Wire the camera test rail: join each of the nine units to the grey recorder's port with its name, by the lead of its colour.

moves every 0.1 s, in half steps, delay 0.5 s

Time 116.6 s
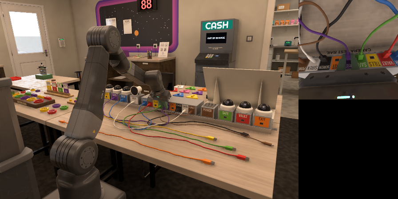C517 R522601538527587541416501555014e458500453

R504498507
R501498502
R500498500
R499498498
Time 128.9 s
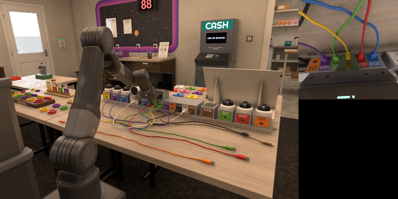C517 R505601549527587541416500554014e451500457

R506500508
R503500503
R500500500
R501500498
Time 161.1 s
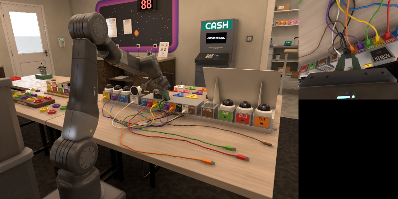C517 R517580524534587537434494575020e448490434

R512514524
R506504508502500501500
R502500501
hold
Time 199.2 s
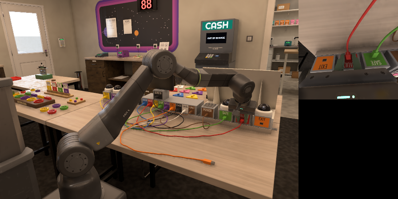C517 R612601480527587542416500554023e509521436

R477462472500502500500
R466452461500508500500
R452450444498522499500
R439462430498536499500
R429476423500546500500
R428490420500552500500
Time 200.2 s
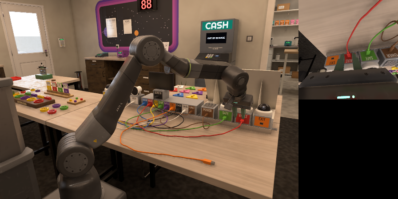C517 R600589466535587536428500570023e491504427

R423500421498556501500
R423502421499556502500
R421504421500556500500
R421508421500556500500
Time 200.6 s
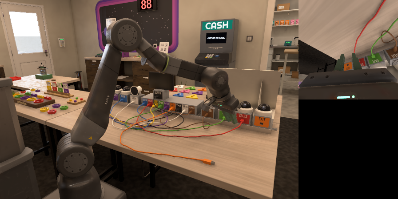C517 R584589449546586520462500592023e474494421

R428524427500556500500
R438542436500554500500
R457554456500544500500
R476556476500534500500
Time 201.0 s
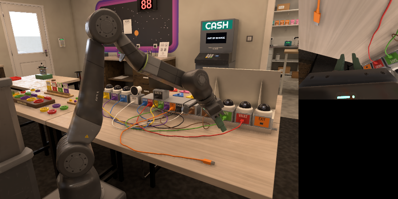C517 R568589432550587499502500600023e461489416

R490544491
R496528499500506500500
R498512499500502500500
hold
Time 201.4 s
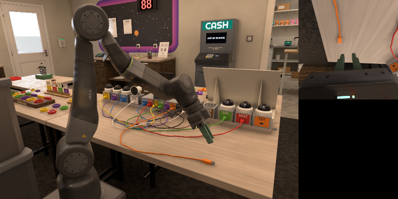C517 R553596417546587480540500592023e458488414

hold
hold
hold
hold
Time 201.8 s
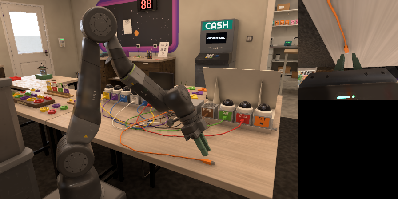C517 R551604415543587475550500587023e463489416

R500500500
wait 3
R497514495499500502500
R497526489499500504500
R498530491
R497526497
R496516501
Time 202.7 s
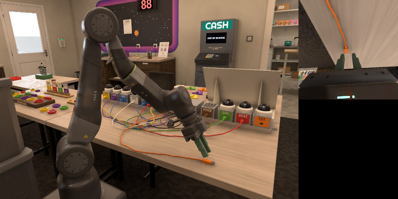C517 R552604415543587475550500586023e463489416

hold
hold
R500498500500500500477
hold
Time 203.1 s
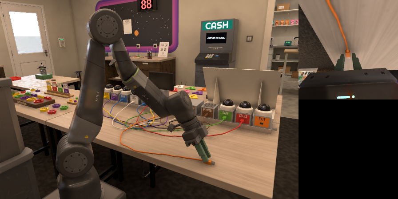C517 R551610414542587474550501586023e468491418

hold
hold
hold
hold
hold
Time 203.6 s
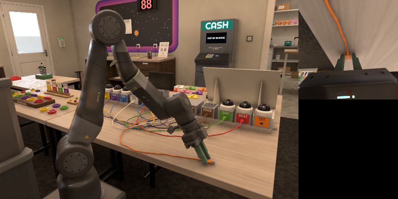C517 R551611414542587474550502586023e468491418

hold
R498488499
R500474500
R509450505500496500500
R521436513500490500500
R548436529500474500500
R573448542500458500500
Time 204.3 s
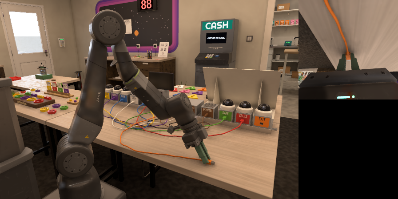C517 R551611414541587474550502586014e468491418

R589468551501448498500
R594484555501444498500
R596494555499442498500
R594496557499442498500
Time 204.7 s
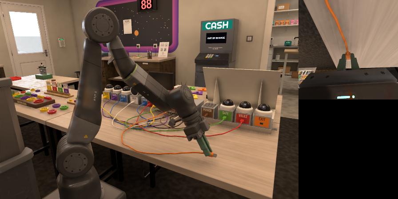C517 R555600416543587477545501589014e462489416

R592496556500442500500
R592496556500442500500
R592496556501442498500
R590496556501442498500
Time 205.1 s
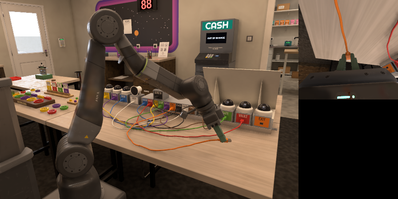C517 R574594427549587495509501600014e472493418

R587498557501442498500
R585502558501442498500
R580510561502446499500
R571516565502452499500
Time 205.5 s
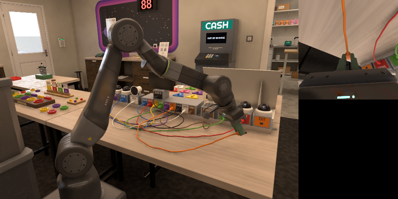C517 R595594439547587515467501594014e488501421

R554522558501464498500
R538522549501478498500
R523516534
R513510520
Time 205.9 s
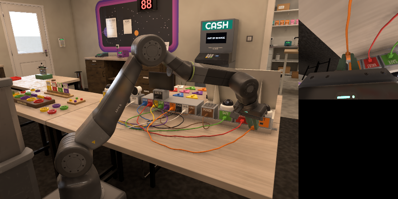C517 R614595451536587533431501573014e507516424

R504502507
hold
hold
hold
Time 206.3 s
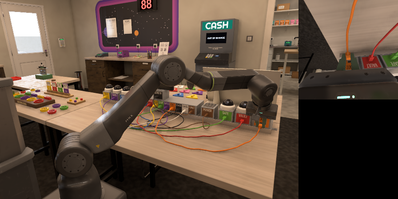C517 R625600463528587541416501555014e518530429

hold
hold
hold
R497496497
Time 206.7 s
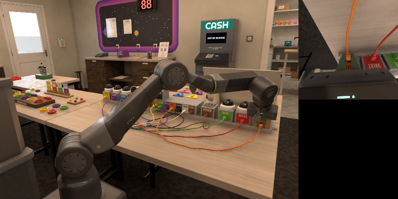C517 R626601464528587541417501555014e519531429

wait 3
R499498504
R502498509
R503498509
R503498509
R503498509
R503498509
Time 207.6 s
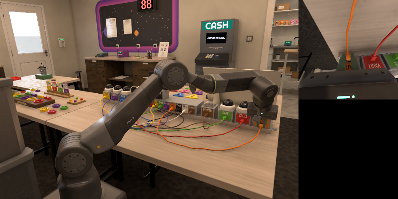C517 R626601464528587541417501555014e519531429

R505498510
R509498513500500500500
R508498515
R508498515
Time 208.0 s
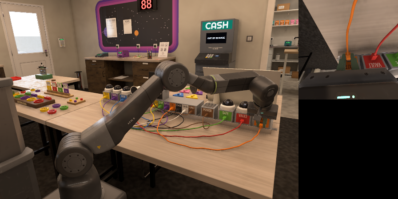C517 R627601466528587541417501555014e520533430

R510498515
R511498518
hold
hold
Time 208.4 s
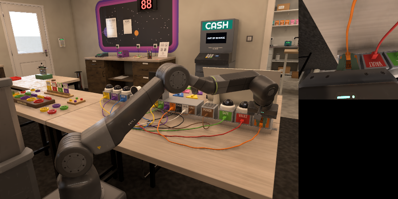C517 R628601468527587541416500555014e521535432

R505498506
R501498502
R498498499
R499498498
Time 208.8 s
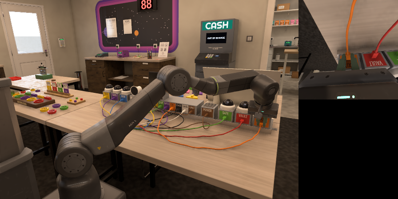C517 R629601469526588540416500555014e522537432

hold
R498498499
hold
hold
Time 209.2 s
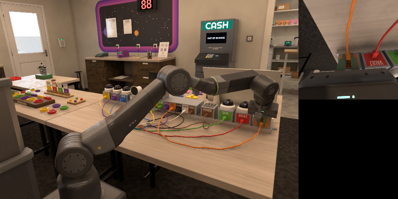C517 R629601469527587541416500555014e521536432

R498498499501500498510
R499498498501500498509
hold
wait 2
R496498499
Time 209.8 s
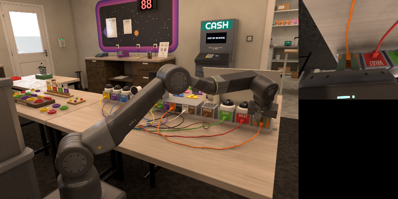C517 R629601469528587541416500555014e521535432

hold
hold
hold
R495488496
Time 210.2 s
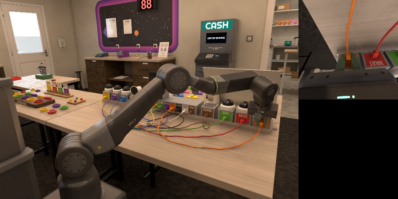C517 R629601468528587541417501555023e521535431

R492476491
R485458479
R478444469500500500537
R469430457
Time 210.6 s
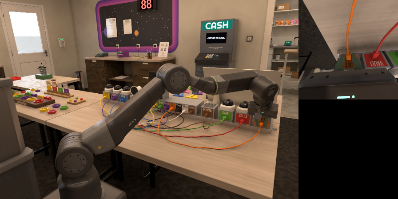C517 R629601468528587541417501555023e521535431

R463428448
R459432440
R459440440
R463450448
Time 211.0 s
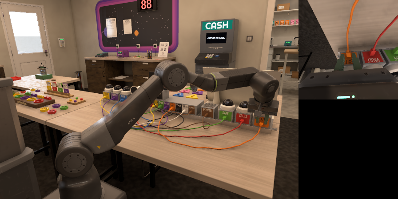C517 R626593464528586541417501555023e517529429

R469460457
R479474471
R487484481
R492492491
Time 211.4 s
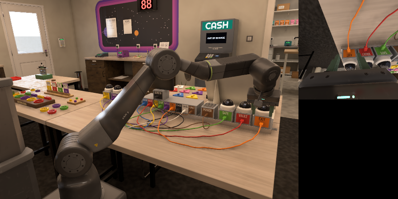C517 R618580453528586542417501555060e509517422

hold
hold
hold
hold
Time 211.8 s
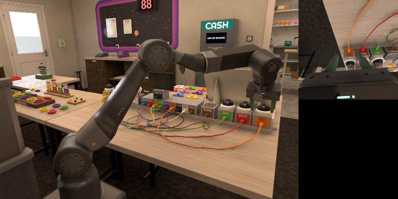C517 R614574446528586542416501555060e504512418

hold
hold
hold
hold
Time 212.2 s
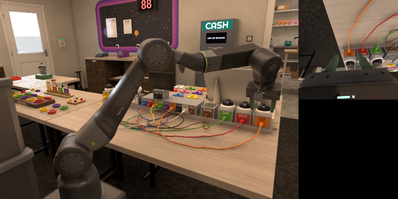C517 R614573445528587541416501555060e504512418

hold
hold
hold
hold
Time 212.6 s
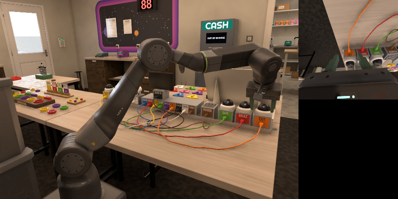C517 R614573446528587541416501555060e504512418

hold
hold
hold
hold
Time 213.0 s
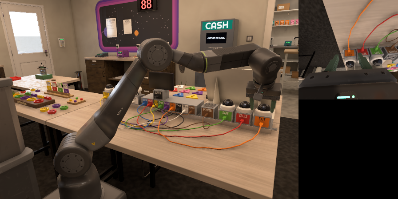C517 R614573446528587541416501555060e504512418

done
